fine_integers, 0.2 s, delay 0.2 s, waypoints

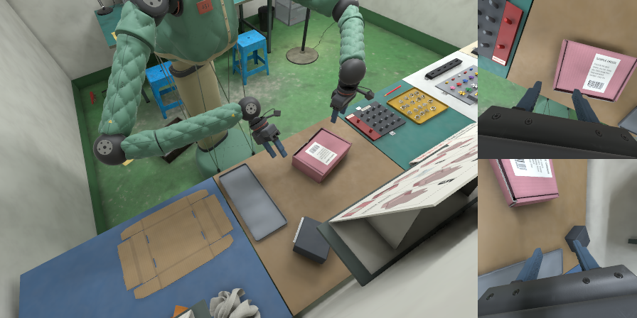R 697 -242 184, 71 -3 -71, 71 -3 71, 60. L 769 82 181, 3 0 -100, -5 -100 0, 60. Base. Camera 990 -685 905, -45 37 -81, 73 68 -9
69749,-24213,18426,17921,17171,7094,6010,76876,8228,18109,31379,-744,522,6018,0,0,0

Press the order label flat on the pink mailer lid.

69707,-24209,18455,17923,17163,7100,6010,77660,14143,20509,31448,-754,475,6018,0,4,10
